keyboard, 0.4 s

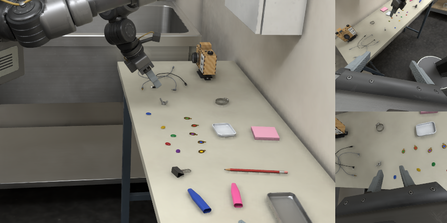R -9 648 1678, 52 82 25, 35 6 -93, 45. L -369 524 1945, 68 62 -39, -68 32 -66, 110. Camera 1571, 2 41 91, 100 -5 0

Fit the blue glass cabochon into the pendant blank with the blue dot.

R> a21 f48 w9 k3 e15 j4
